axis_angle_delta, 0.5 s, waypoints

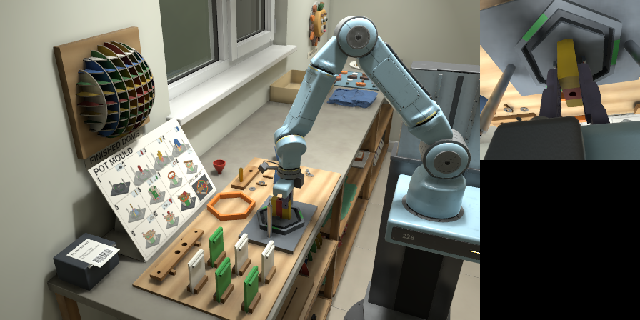R 203 -397 97, 0 0 -100, 100 -1 0, 19. Base. Camera 1232 -65 784, -80 -38 -45, -42 91 -2

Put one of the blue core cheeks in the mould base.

position: -0.3 -0.1 2.3; rotation: 0.85 0.52 0.08 0.2; gripper: 3.4
base: 0.0 0.0 0.0
